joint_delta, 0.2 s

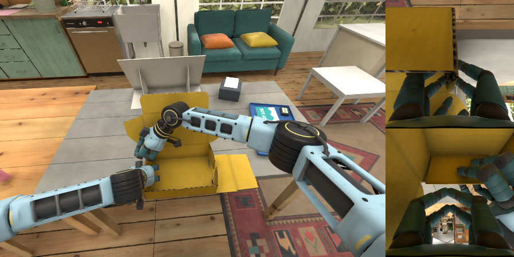R joints 73 9 -86 70 -84 53 53, 504 138 894, -1 62 -79, -100 -1 0, 0, tips 19 -8 128, 19 2 127, -19 6 128, -19 -4 128. L joints 51 47 -84 123 -162 77 171, 465 127 832, 61 -1 -79, 2 100 0, 8, tips 19 13 128, 19 -11 129, -19 -11 129, -19 13 129. Torso joints 690. Base. Head -6 46. Camera 134 -7 1391, 69 -7 -72, -10 -99 0

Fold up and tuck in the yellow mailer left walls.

R495501498498499497496500t500513493i500481487m500480487r500520487 L500500500499499500500496t500498500i500502499m500501499r500498500 B500500500
